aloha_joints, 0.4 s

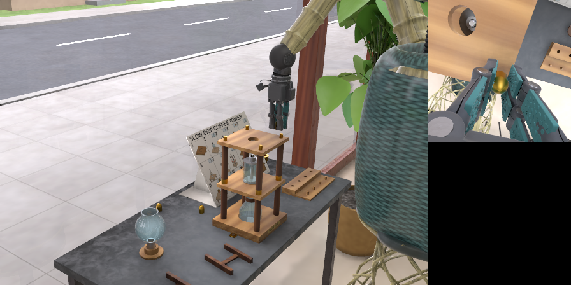R joints 155 22 22 134 -48 -39 58, 521 -156 382, 0 0 -100, -7 -100 0, 18. Torso joints 715. Base. Camera -118 1305 919, 49 -79 -36, -85 -53 1
[2.700, 0.378, 0.391, 2.336, -0.839, -0.681, 1.012, 0.16, 0.715, 0.000, 0.000, 0.000]

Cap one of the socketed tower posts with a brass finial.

[2.731, 0.322, 0.356, 2.398, -0.908, -0.574, 1.088, 0.00, 0.715, 0.000, 0.000, 0.000]
